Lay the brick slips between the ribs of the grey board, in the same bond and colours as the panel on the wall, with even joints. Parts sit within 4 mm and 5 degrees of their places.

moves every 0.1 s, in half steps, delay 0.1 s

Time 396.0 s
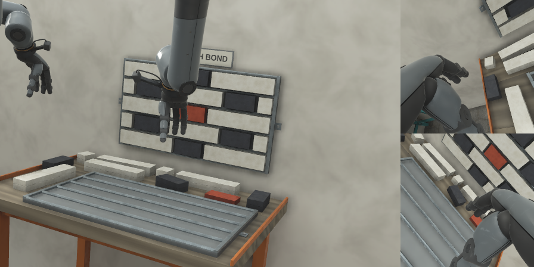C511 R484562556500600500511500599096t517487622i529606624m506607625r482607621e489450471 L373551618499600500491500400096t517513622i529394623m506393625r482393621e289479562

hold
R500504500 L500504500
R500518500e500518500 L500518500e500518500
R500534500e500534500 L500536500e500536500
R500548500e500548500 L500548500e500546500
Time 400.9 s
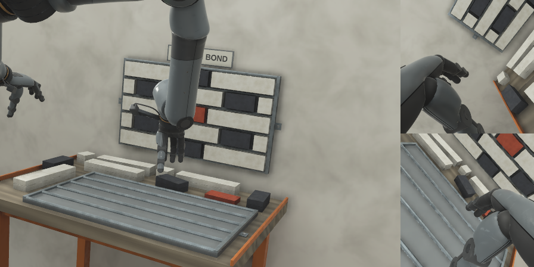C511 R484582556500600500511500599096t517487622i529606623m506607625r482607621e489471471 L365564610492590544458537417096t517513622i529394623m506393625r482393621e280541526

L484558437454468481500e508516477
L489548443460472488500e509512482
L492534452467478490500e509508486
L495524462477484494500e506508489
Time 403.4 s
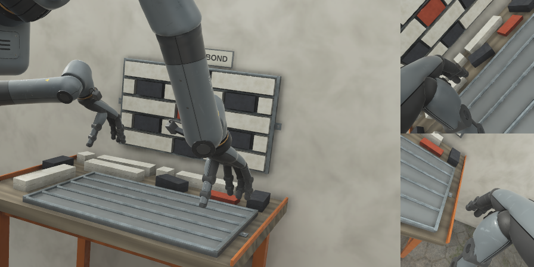C511 R521582491500600500565500576096t517487622i529606623m506607625r482607621e478471421 L439579589500600500436500424096t517513622i529394623m506393625r482393621e331546572

B520498423
B519498426
B518498431
B517499436
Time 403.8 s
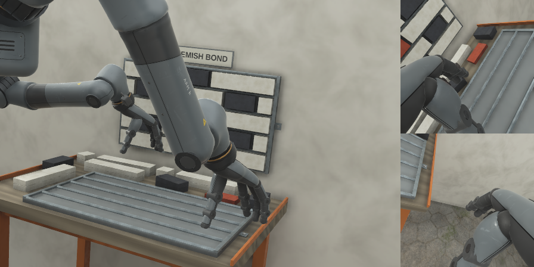C511 R524582461500600500581500559096t517487622i529606623m506607625r482607621e466471403 L467579576500600500420500441096t517513622i529394623m506393625r482393621e358546585

B515499442
R499498502 L499500502 B513499448
B512499455
L497500501 B510499463
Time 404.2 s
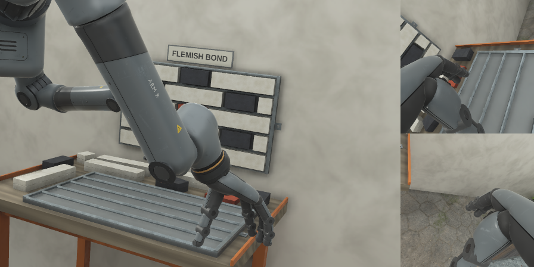C511 R522582440500600500590500544096t517487622i529606623m506607625r482607621e453471391 L486579562500600500411500455096t517513622i529394623m506393625r482393621e381546590

B507499472
B504499481
R499498502 L497498501 B502499490
R499498504 L497498503 B502499499
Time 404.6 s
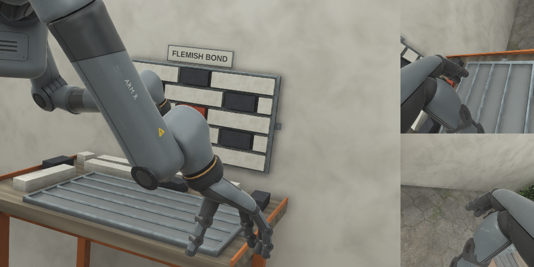C511 R520582430500600500593500537096t517487622i529606623m506607625r482607621e447471387 L493579555500600500407500462096t517513622i529394623m506393625r482393621e392546591

B504499509
B507500522
R504502501 B510500535
R505500504 B514500546
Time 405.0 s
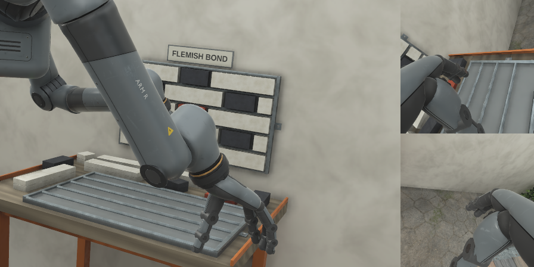C511 R524582436500600500591500540096t517487622i529606623m506607625r482607621e451471389 L492579560500600500409500459096t517513622i529394623m506393625r482393621e392546592

L501502504 B517500555
B520501565
R501500504 L499500504 B523501573
B525501578
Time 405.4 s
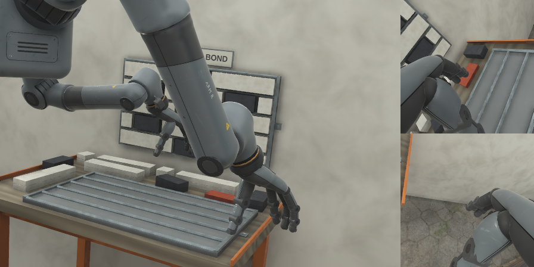C511 R539582463500600500584500555096t517487622i529606623m506607625r482607621e473471403 L488579580500600500417500445096t517513622i529394623m506393625r482393621e384546595

B525502582
B526502587
L497500501 B526502586
B526502583
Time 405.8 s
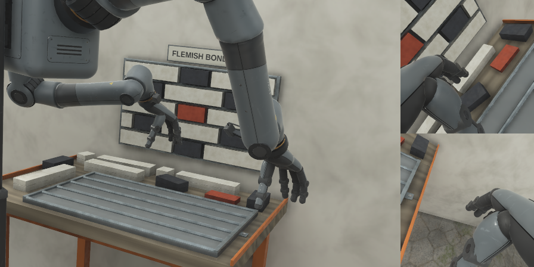C511 R553582506500600500569500572096t517487622i529606623m506607625r482607621e502471431 L476579608500600500431500427096t517513622i529394623m506393625r482393621e371546598

B525502580
B524502576
B522502569
B519502560
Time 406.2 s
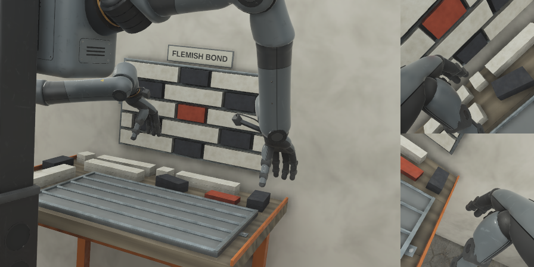C511 R556582549500600500551500586096t517487622i529606623m506607625r482607621e524471465 L458579631500600500450500414096t517513622i529394623m506393625r482393621e359546598

B516502549
R499498496 B513501538
L501498496 B509501527
B506501516
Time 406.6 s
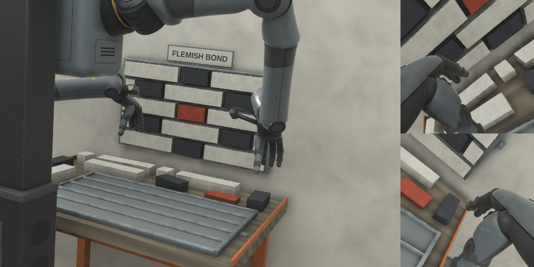C511 R553582575500600500538500592096t517487622i529606623m506607625r482607621e534470490 L445579643500600500462500407096t517513622i529394623m506393625r482393621e350546596

R500500494 L504498495
hold
hold
hold
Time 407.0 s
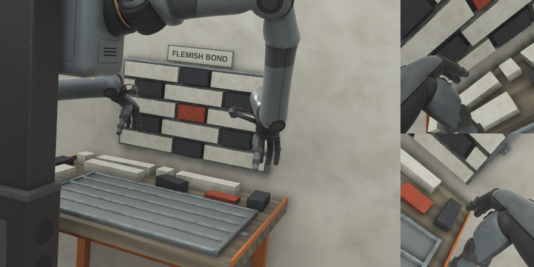C511 R553582578500600500537500593096t517487622i529606623m506607625r482607621e535470495 L444579644500600500464500407096t517513622i529394623m506393625r482393621e349546595

hold
hold
B500500500
Lr500504501
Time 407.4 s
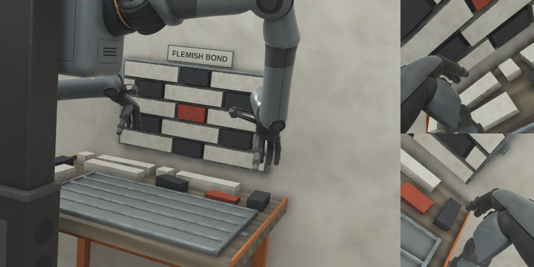C511 R553582578500600500537500593096t517487622i529606623m506607625r482607621e535470494 L444579644500600500464500407096t517513622i529394623m506393625r482393621e349546595

Lr502523499
Lr505557482
Lr505560457
Lr503540448
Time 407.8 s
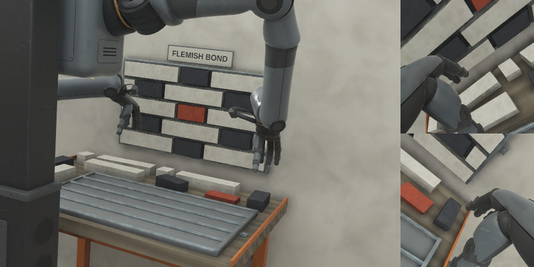C511 R553582578500600500537500593096t517487622i529606623m506607625r482607621e535470494 L444579644500600500464500407096t517513622i529394623m506393625r486434614e349546595

hold
hold
Lr500500495
hold
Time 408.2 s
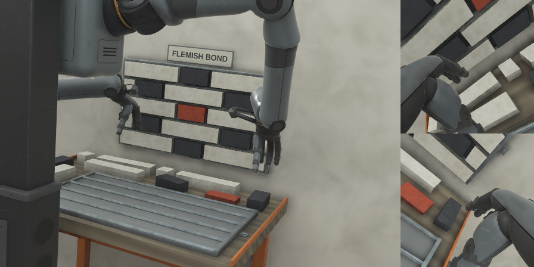C511 R553582578500600500537500593096t517487622i529606623m506607625r482607621e535470494 L444579644500600500464500407096t517513622i529394623m506393625r487460568e349546595

Rr500497501
Rr502477499
Rr505443481
Rr505439456
Rr503459450
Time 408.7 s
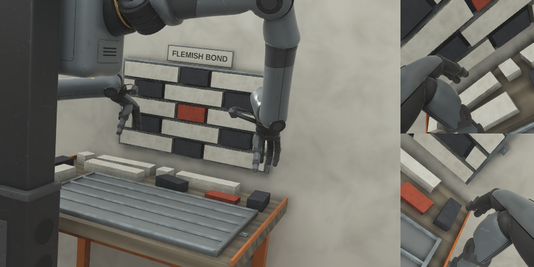C511 R553582578500600500537500593096t517487622i529606623m506607625r484580620e535470495 L444579644500600500464500407096t517513622i529394623m506393625r487460567e349546595

hold
hold
Rr500500494
R496502505t500504501i500497501m500496500r500501496 L497502503t500496501i500503501m500504500
